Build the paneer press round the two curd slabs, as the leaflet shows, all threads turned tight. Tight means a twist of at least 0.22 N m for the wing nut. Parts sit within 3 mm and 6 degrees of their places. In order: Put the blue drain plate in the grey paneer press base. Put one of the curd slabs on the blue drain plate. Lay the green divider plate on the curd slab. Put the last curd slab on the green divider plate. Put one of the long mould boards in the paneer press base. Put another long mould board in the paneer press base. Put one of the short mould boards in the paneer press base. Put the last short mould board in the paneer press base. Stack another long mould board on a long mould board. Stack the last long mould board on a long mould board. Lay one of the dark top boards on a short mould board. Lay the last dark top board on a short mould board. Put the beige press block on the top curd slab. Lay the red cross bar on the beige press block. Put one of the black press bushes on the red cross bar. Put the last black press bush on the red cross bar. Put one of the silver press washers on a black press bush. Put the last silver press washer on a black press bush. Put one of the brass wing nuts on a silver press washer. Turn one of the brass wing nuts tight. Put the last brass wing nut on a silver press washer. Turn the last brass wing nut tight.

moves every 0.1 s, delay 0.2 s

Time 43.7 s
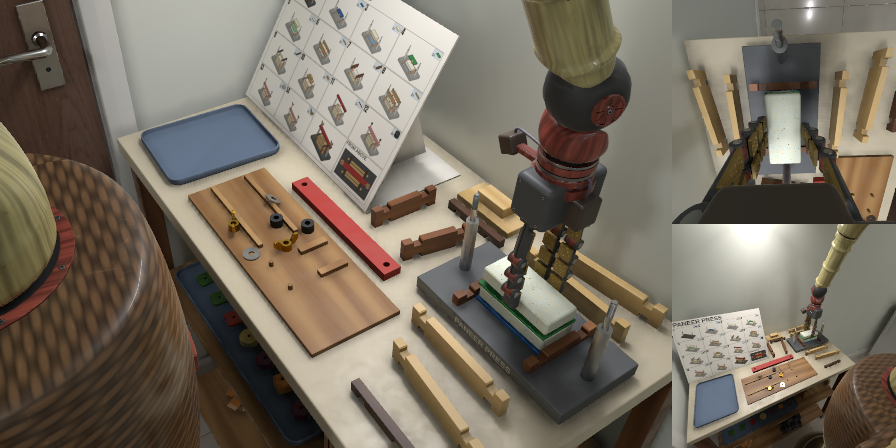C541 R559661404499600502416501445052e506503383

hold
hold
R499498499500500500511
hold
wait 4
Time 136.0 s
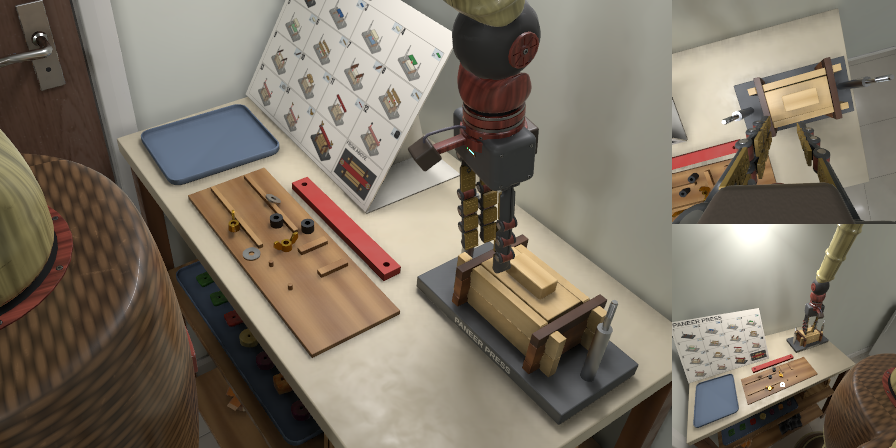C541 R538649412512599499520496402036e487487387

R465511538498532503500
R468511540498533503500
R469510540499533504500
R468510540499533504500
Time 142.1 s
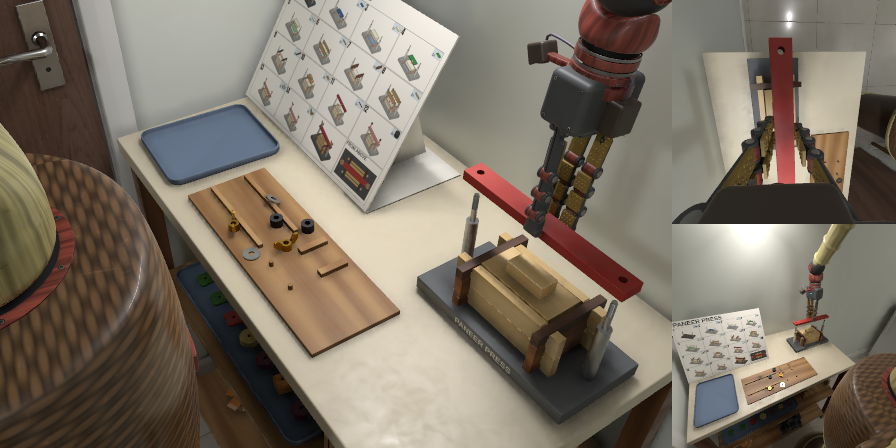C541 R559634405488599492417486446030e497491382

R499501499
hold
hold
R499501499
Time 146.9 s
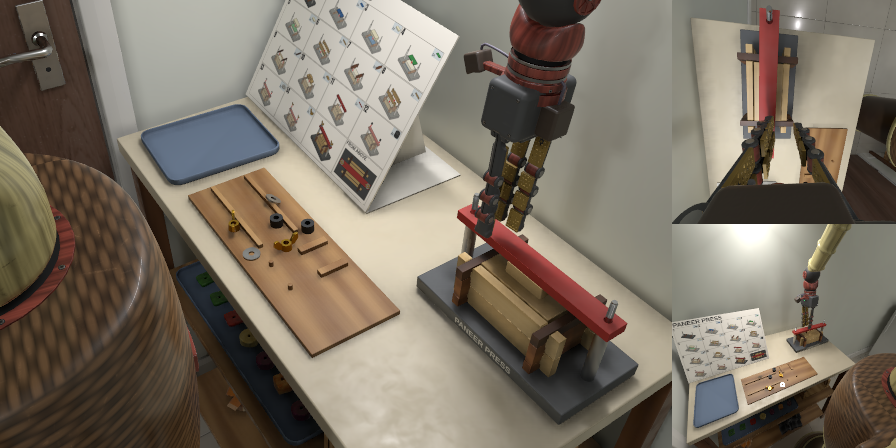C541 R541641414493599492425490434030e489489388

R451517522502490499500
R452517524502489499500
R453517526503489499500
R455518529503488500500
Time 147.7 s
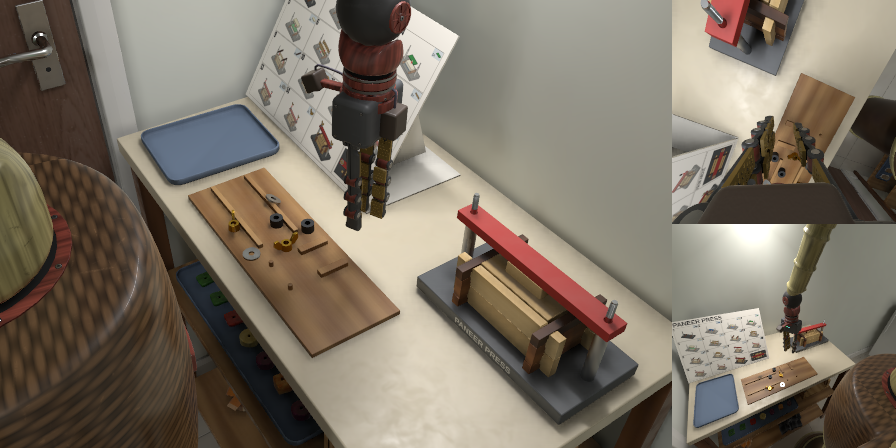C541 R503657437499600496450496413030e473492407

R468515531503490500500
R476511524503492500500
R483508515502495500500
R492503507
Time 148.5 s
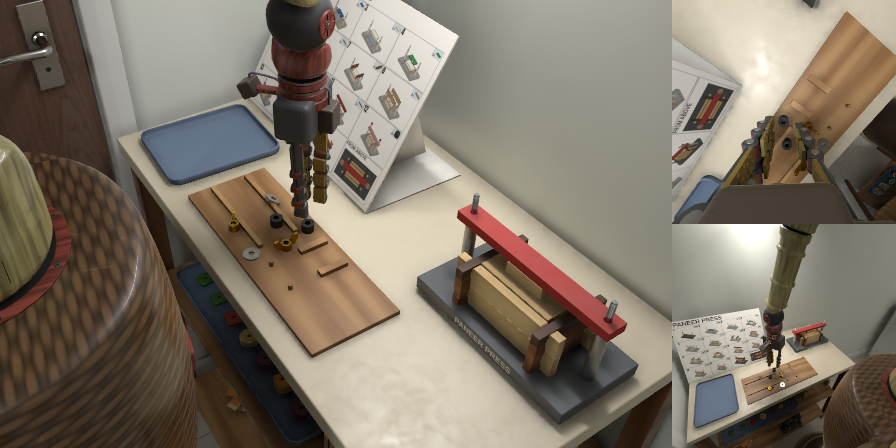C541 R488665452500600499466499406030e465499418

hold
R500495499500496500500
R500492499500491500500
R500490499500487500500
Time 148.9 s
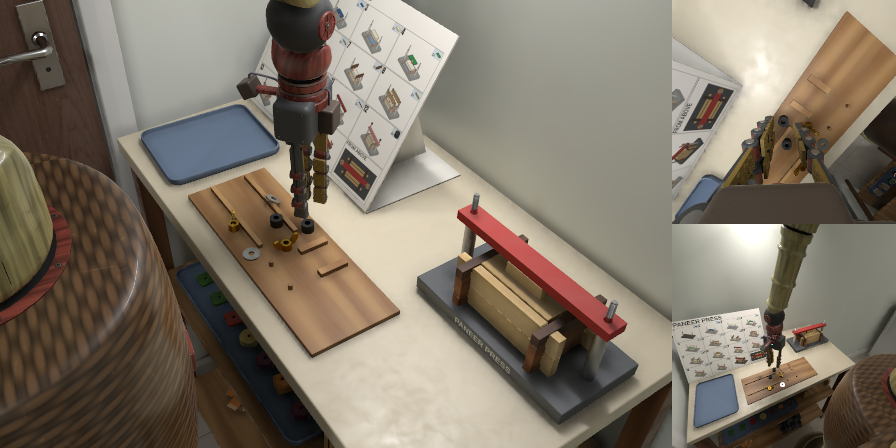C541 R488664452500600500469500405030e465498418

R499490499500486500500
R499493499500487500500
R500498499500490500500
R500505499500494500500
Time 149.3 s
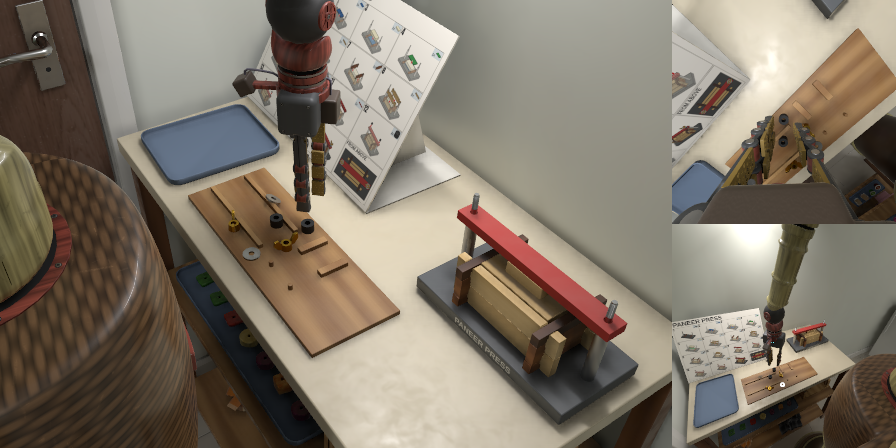C541 R488662452500600500487500401030e464496417

R500510499
R499508498
hold
hold
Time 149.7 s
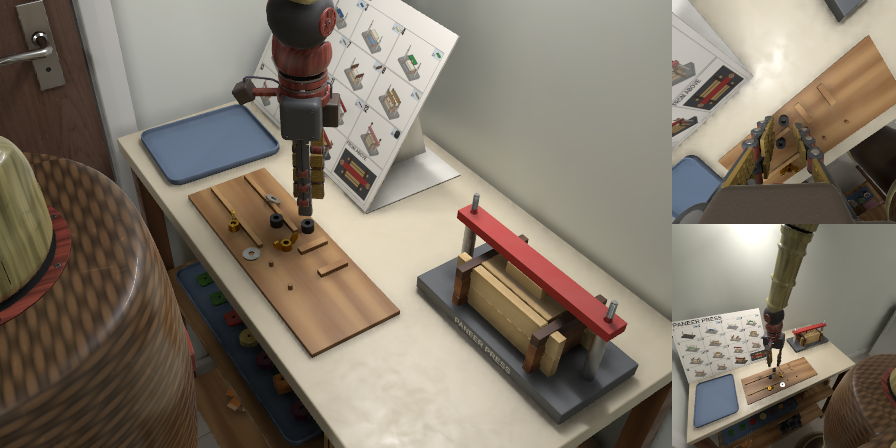C541 R488665453500600500491500400030e465499418

hold
hold
hold
R500508500
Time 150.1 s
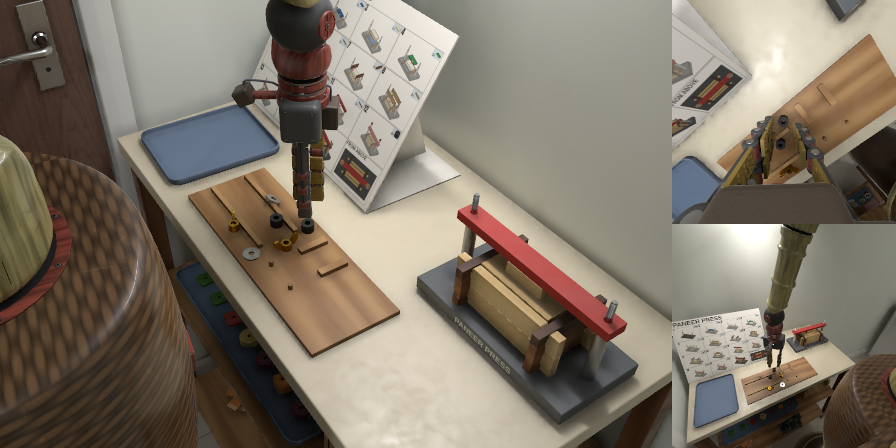C541 R488665452500600500491500400030e465499418

R500517500
R499519499
R500513499
R500509498
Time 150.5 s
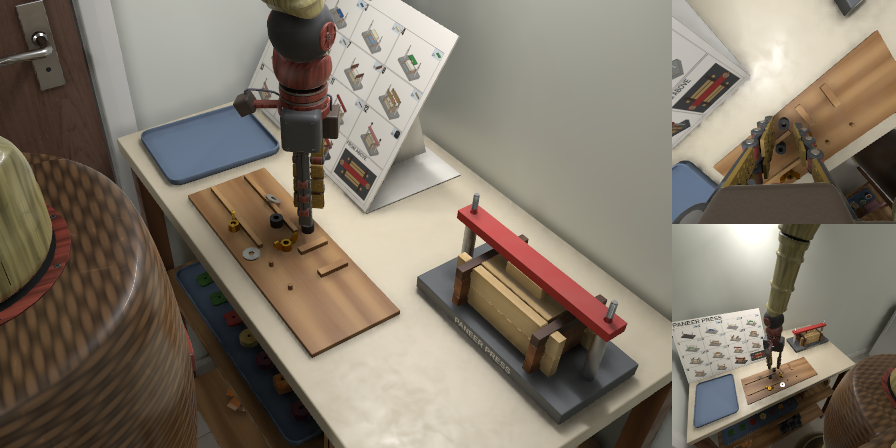C541 R488671453500600499490499400030e466504421

R499507498
R499504499
R500503499
hold
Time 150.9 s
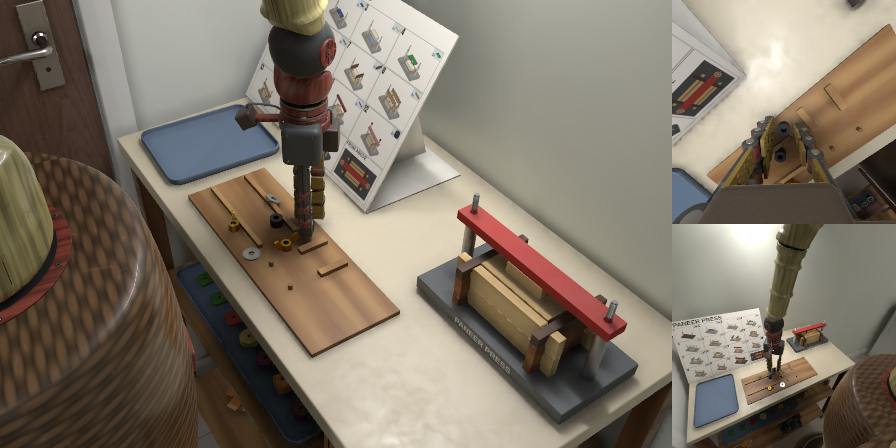C541 R488675453500600500490500400030e467507422

hold
hold
R499498499500499500482
hold
hold
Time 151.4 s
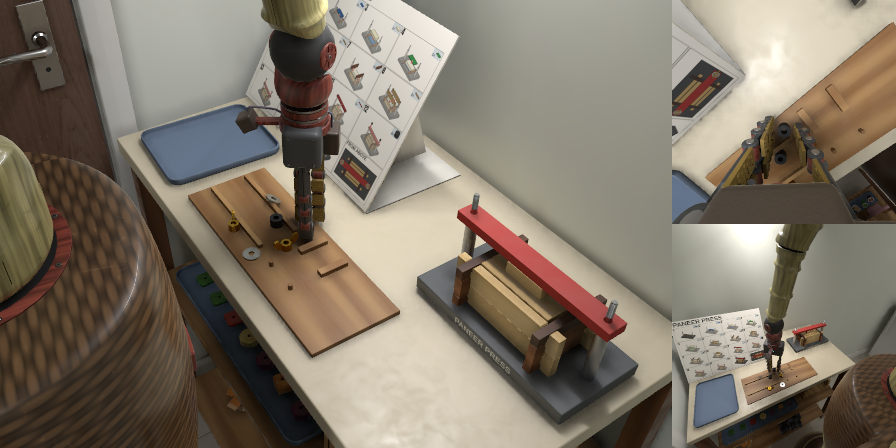C541 R488675453500600500491500400030e468507422

hold
hold
hold
hold
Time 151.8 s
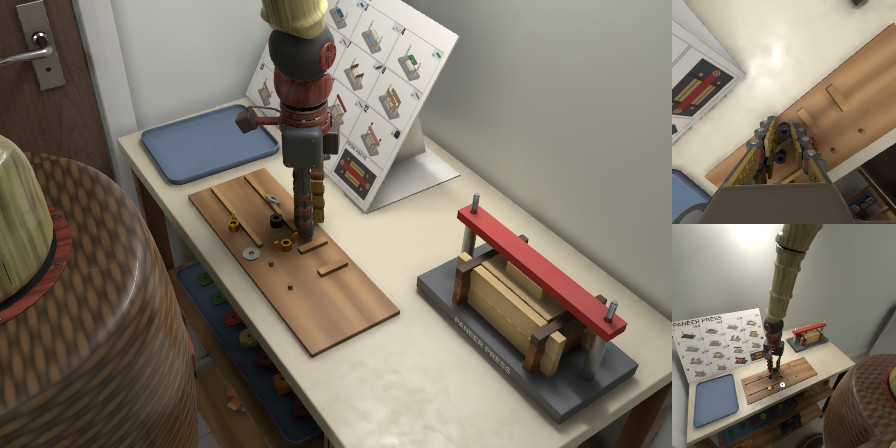C541 R488675453500600500491500400018e468507422

hold
hold
hold
R502485498
R505472496
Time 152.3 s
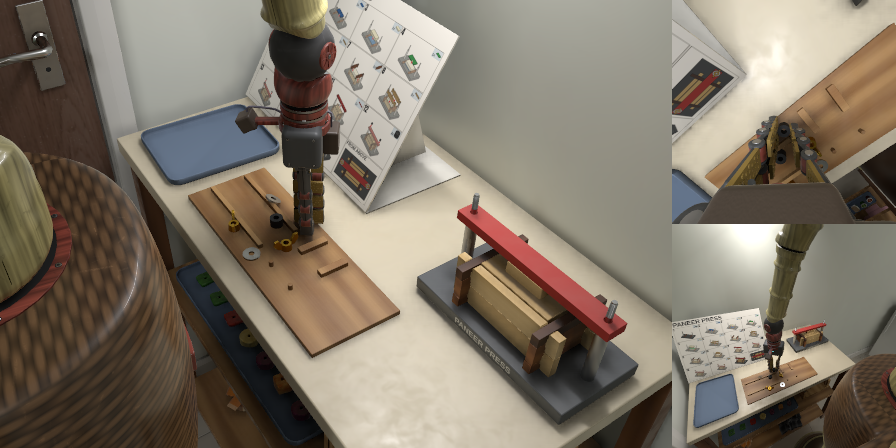C541 R488675453500600500491500400018e468507422

R517464492500498500500
R529466485500496500500
R540466482500495501500
R543466481500494500500
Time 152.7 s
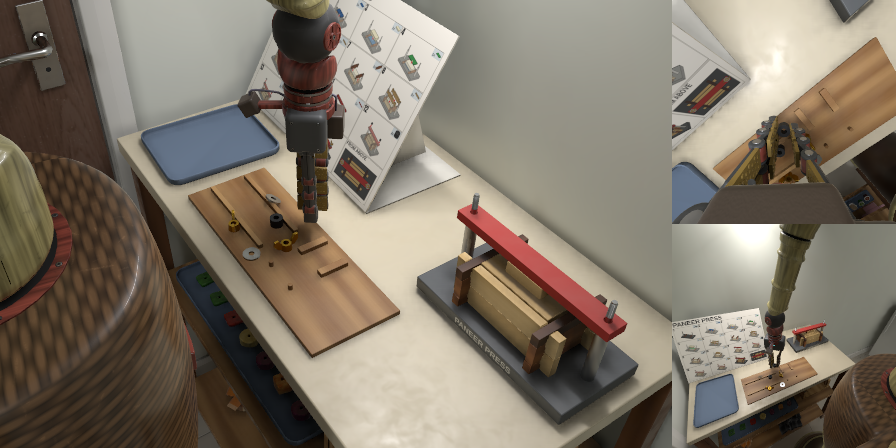C541 R492665451500600500493500400018e469498415

R544465481499494500500
R544465480499494499500
R544465480499494499500
R544465480499494499500
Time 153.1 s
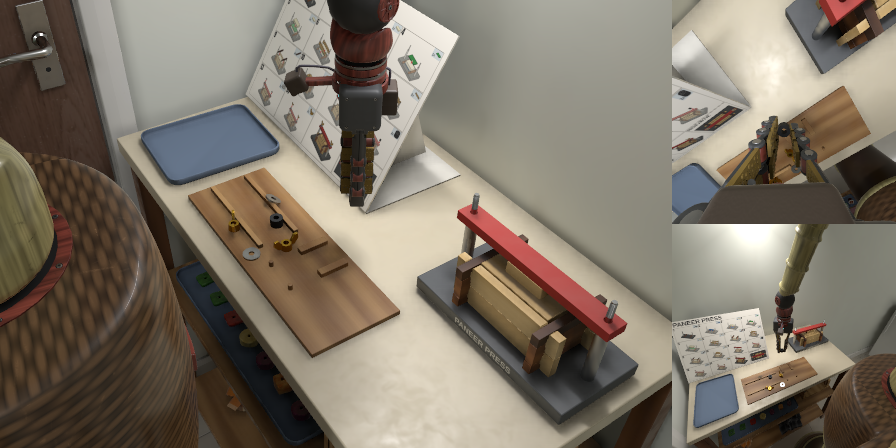C541 R512650442499600500502500400018e474489404

R544465481499494500500
R544466481500494500500
R542467482500494500500
R537470483500495499500
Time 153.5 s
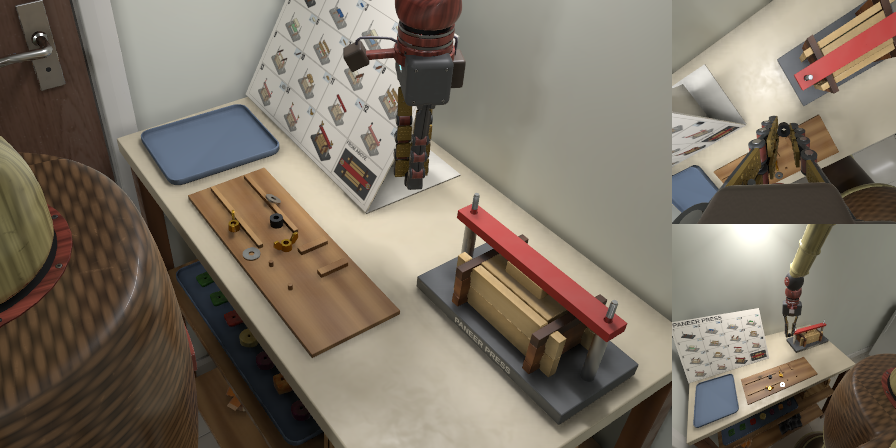C541 R531636434499600500511500401018e479483395

R527477487499496499500
R518484491
R509494495
R503502497500499500500
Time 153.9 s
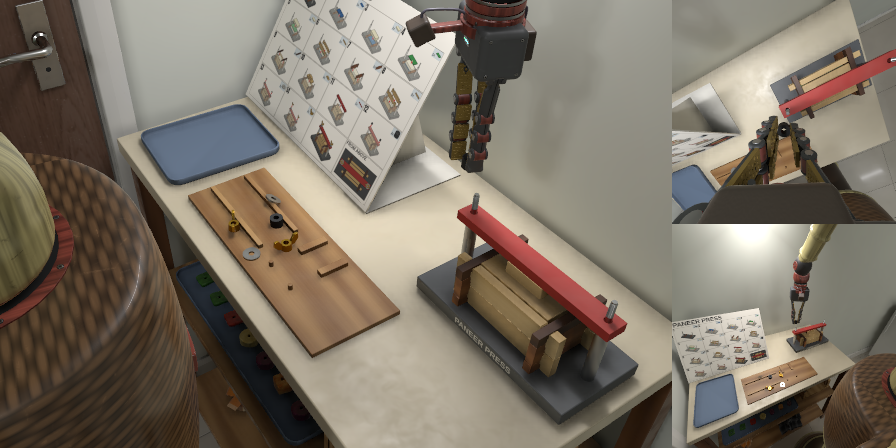C541 R542627429500600500517500401018e481481390

R500505499
R499504499
hold
hold
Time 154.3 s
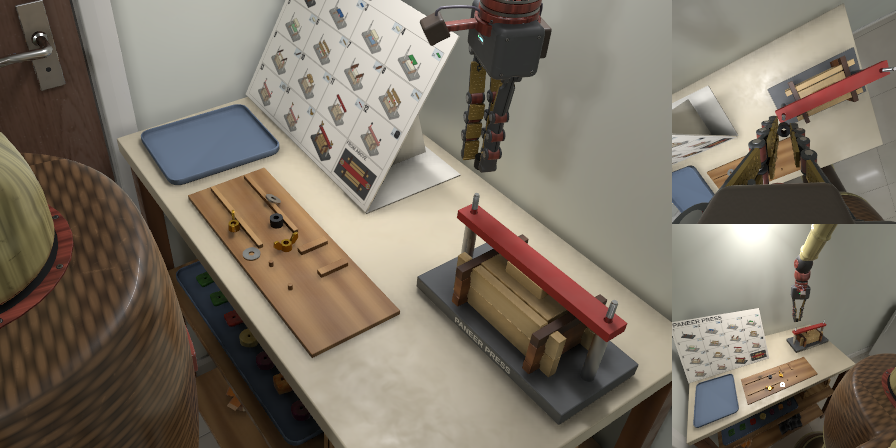C541 R544628428500600500518500402018e482482390

hold
hold
R499506499
R499514499
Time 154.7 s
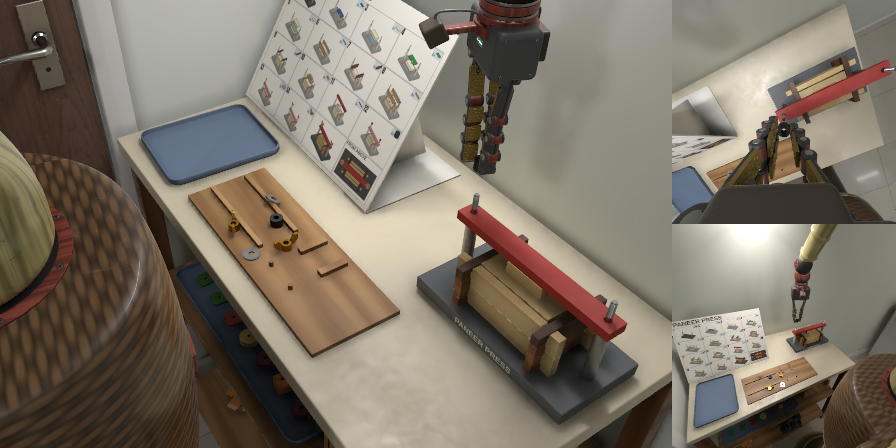C541 R544628428500600500518500402018e482482390

R499519498
R500517499
R499513498
R499508498
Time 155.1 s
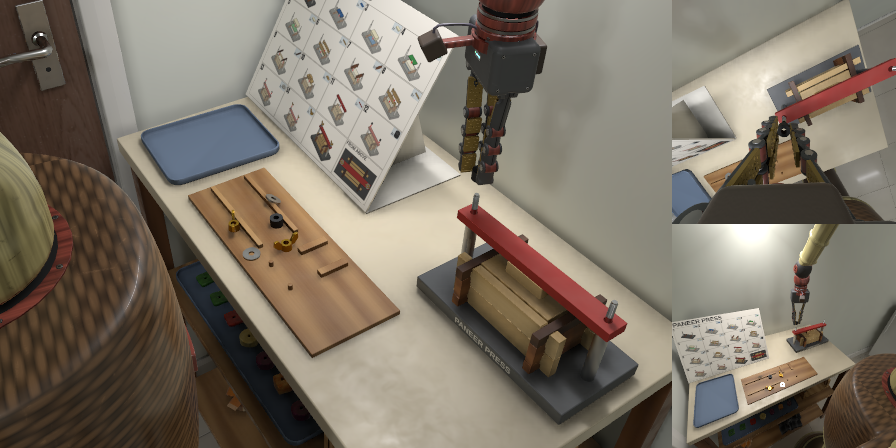C541 R544634428499600500518500402018e485486392

R499506498
R499505498
R499503499
hold
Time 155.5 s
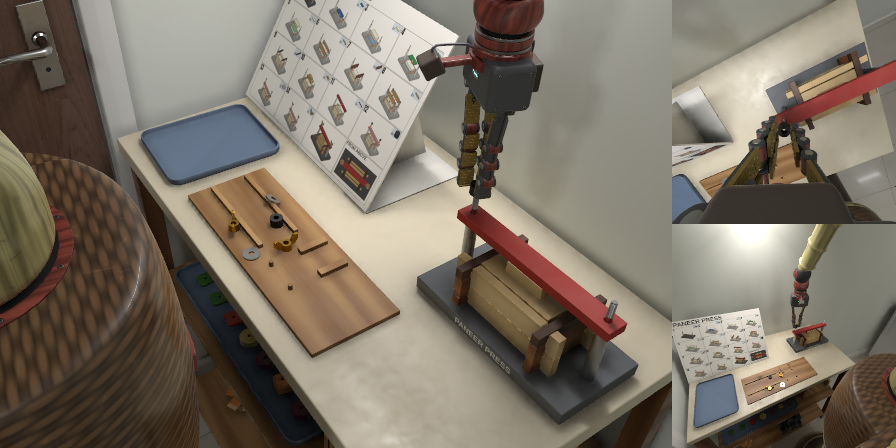C541 R544639428500600500518500402018e486488392

hold
hold
R499503500498500499500
R499509502496500498500
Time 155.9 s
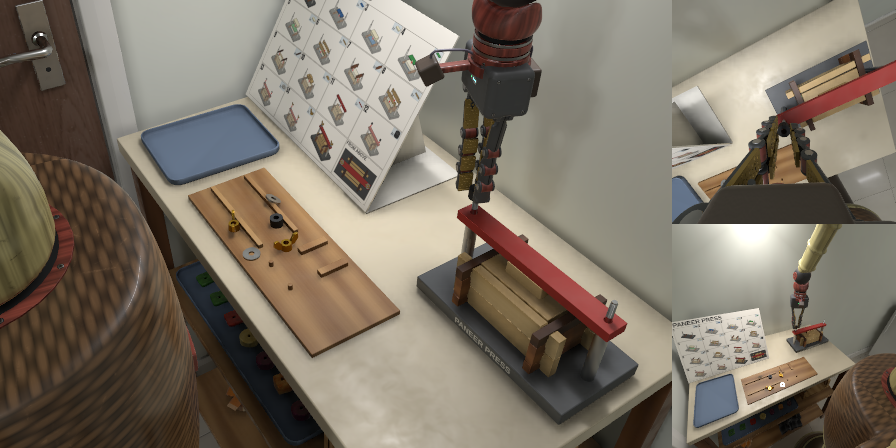C541 R544640428500600500518500402018e486489393

R499512502496500499500
R499511501
R499508499503500501500
R499504498506500501500
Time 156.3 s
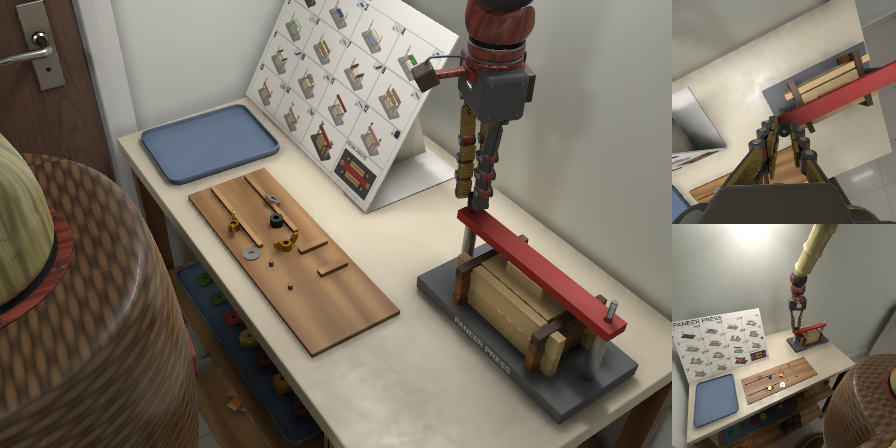C541 R544644428501600495518495402018e488492396

R499502498
R499502498
hold
R499500499
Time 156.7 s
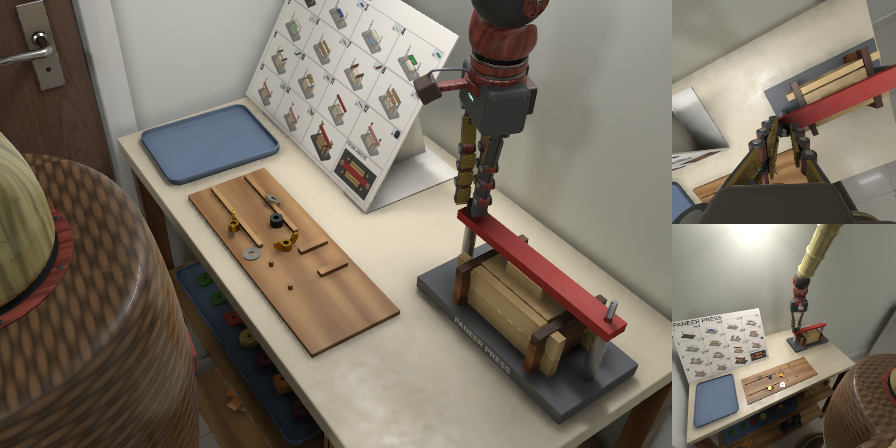C541 R544646428500600499518499402018e489493394

hold
hold
R499499499501500500510
hold
hold
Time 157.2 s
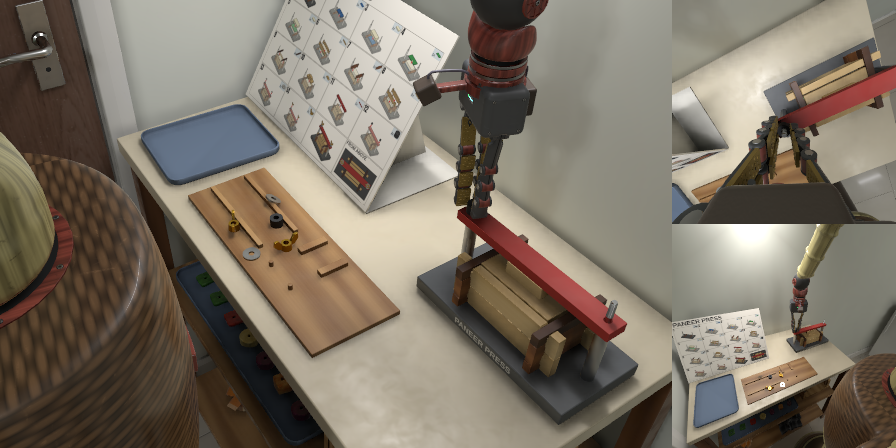C541 R544646428500600500518500402017e489493394

hold
hold
hold
hold
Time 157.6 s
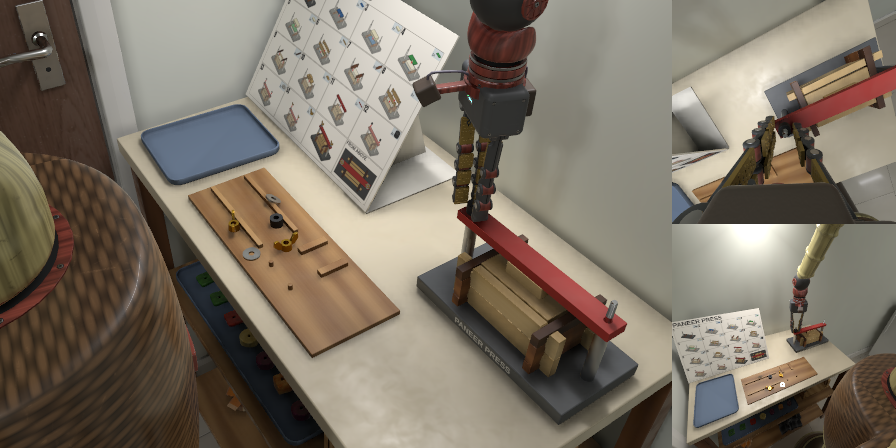C541 R544646429500600500518500402028e489493394

hold
hold
R499486498
R499474499500500500503
R497470500
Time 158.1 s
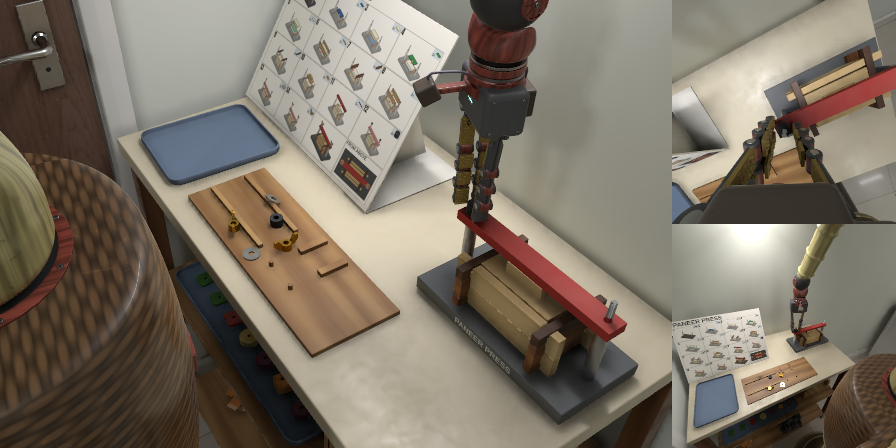C541 R544646428500600500518500402028e488492394

R491477501
R481491505
R472504511
R462515514
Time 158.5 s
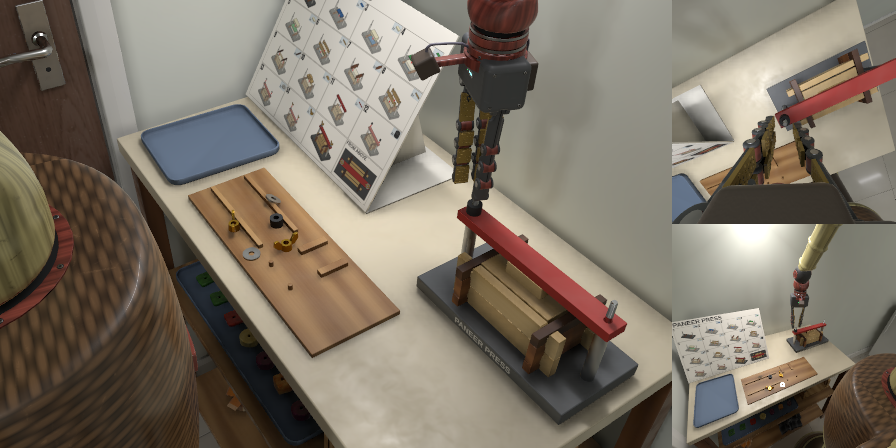C541 R540636430501600500518500402031e483485393

R456518516
R453519517
R452519517
R452519516
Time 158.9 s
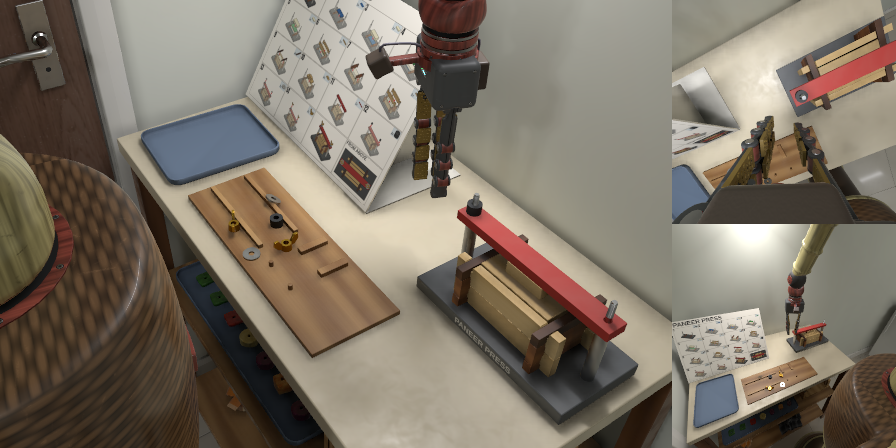C541 R523644437501600500518499402031e477487399

R453520516
R453520516
R453520517
R453519517
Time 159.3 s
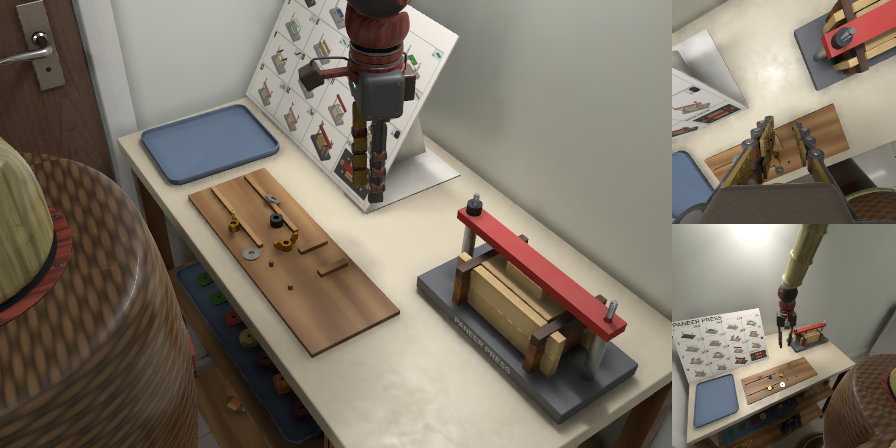C541 R506651444501600499518499402031e470490408

R454519517501501501500
R457517515
R462515513
R471511510
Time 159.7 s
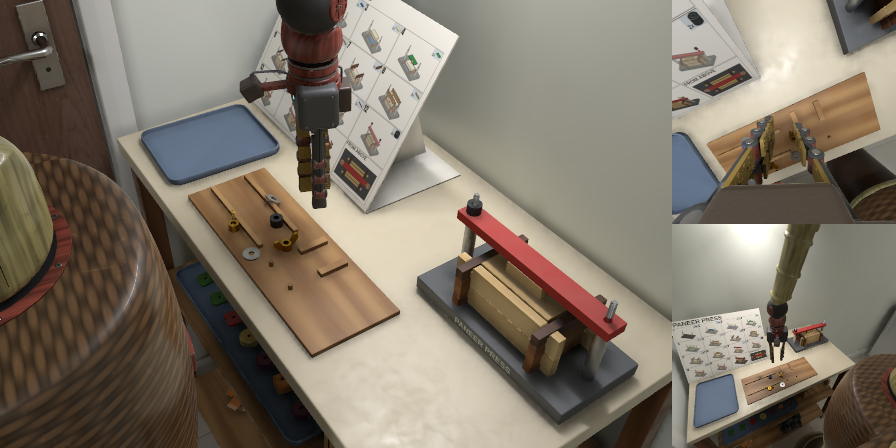C541 R485661452500600499517499401031e462495417

R480507506
R491502503
hold
R500498499
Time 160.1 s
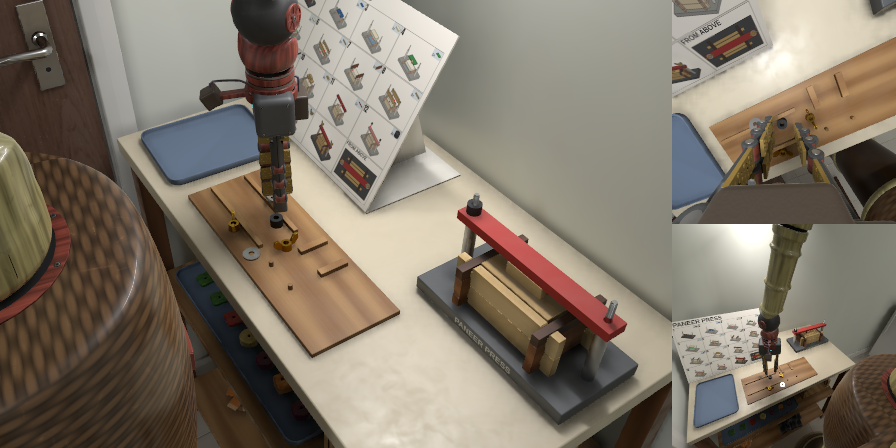C541 R476665456500600499517499401031e458498422

hold
R499500499
R499508499
R499517499
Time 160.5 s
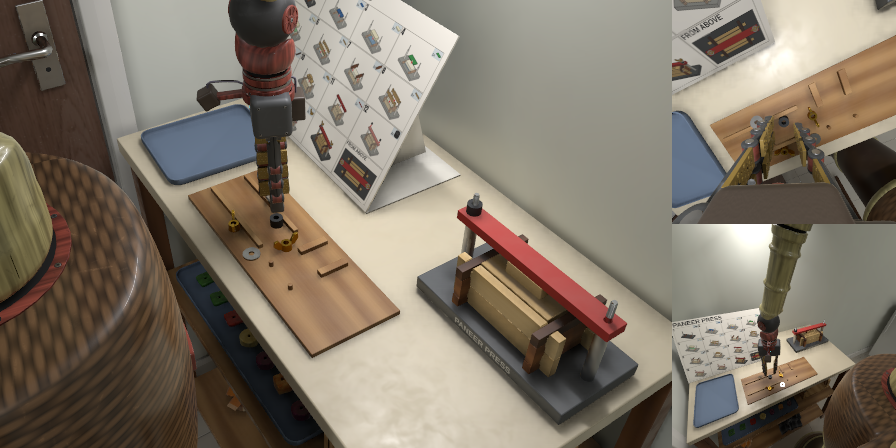C541 R476665456500600500517500401031e458498422

R500518499
R500513499
R500508499
R499506498
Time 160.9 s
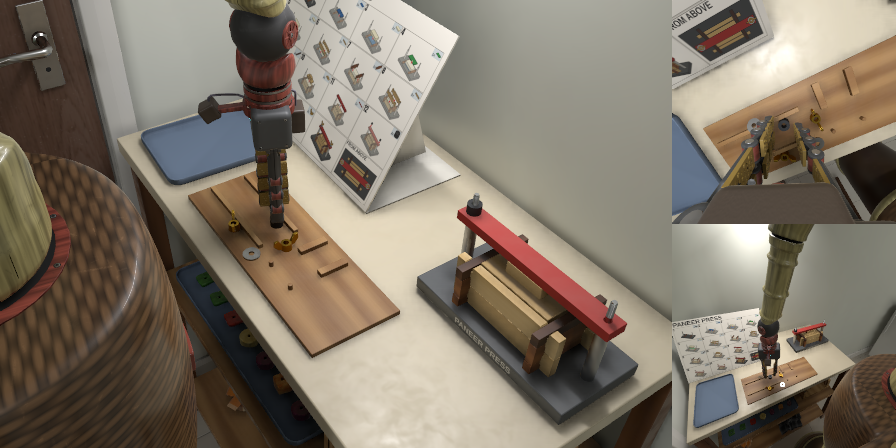C541 R476672456500600500517500401031e459504425

hold
R500500499
R500499499500500500481
hold
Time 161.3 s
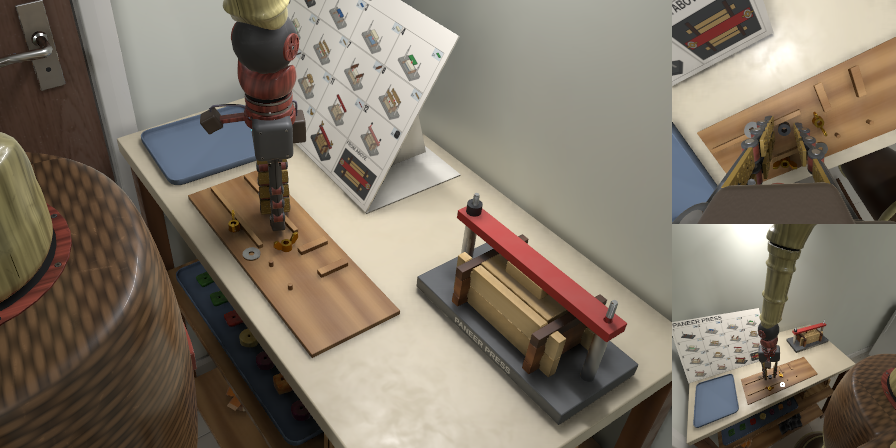C541 R476674456500600500517500401031e460505425

hold
hold
hold
hold
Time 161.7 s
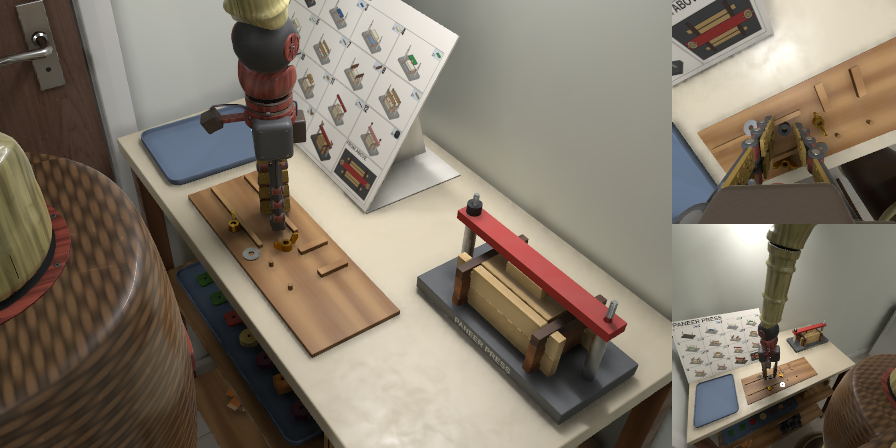C541 R476674456500600500517500401027e460506426

hold
hold
hold
hold
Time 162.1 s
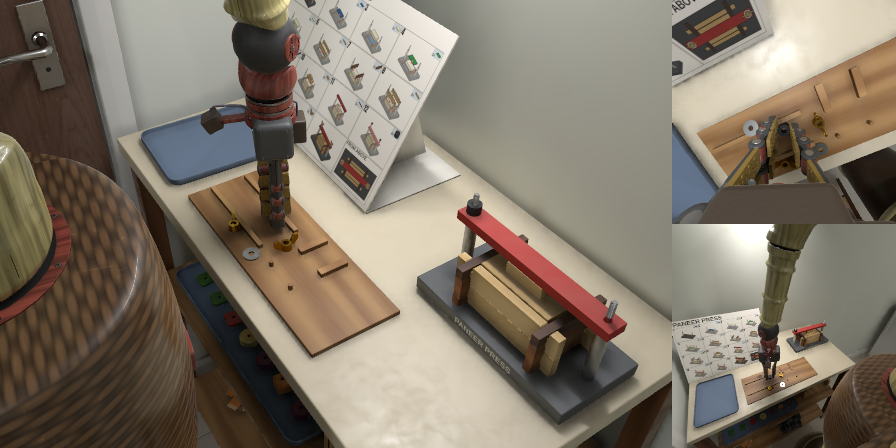C541 R476674456500600500517500401018e460506426

R501487497
R504475495
R515471488
R525476479
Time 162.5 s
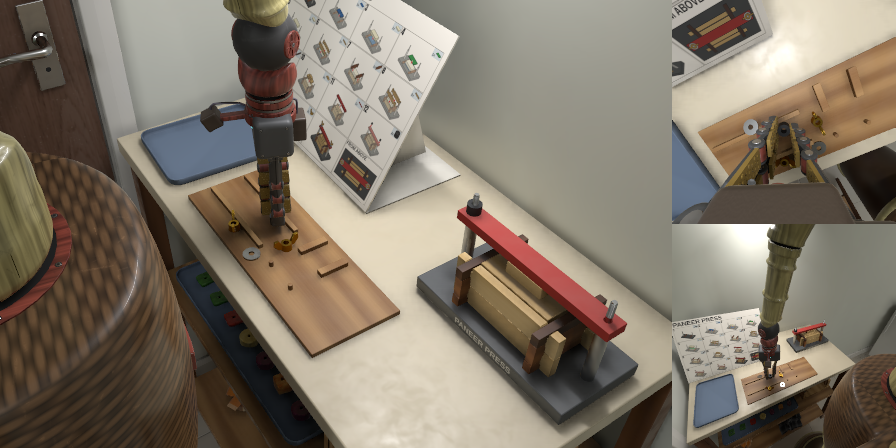C541 R477668455500600500517500401018e459502423

R536480472
R542481469
R543480467
R542480466
